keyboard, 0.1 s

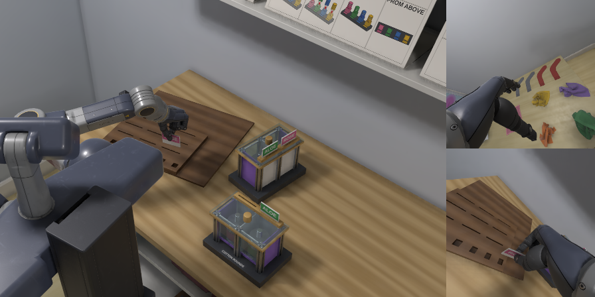R -145 1148 1359, 4 100 0, 56 -2 83, 0, tips 15 38 124, 17 51 126, 7 45 63, -10 42 56, -22 41 51. L -764 1034 1070, 0 100 0, 85 0 -53, 96, tips 15 12 123, 21 -106 124, 4 -106 125, -13 -107 122, -28 -104 102. Base. Camera 1292, 1 66 75, 100 -1 0

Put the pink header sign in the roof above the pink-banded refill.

R> d16 r5 s19 e1
